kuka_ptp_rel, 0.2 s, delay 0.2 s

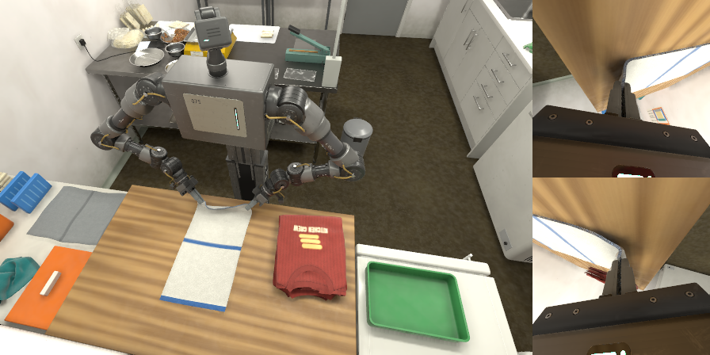R joints 18 55 -101 126 20 -27 -21, 225 -133 42, 34 67 -66, -86 -5 -50, 3. L joints -4 48 -79 128 20 -34 -32, 211 102 43, 41 -63 -66, 87 5 49, 3. Torso joints 934. Base. Camera 835 368 1143, -58 -16 -79, -23 97 -3

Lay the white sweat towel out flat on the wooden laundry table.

R: PTP_REL {A1 -0.10, A2 -0.14, A3 -0.04, A4 -0.26, A5 0.07, A6 0.12, A7 0.00}
R: GRIP(0.0)
L: PTP_REL {A1 -0.26, A2 -0.14, A3 -0.02, A4 -0.23, A5 0.42, A6 0.18, A7 -0.48}
L: GRIP(0.0)
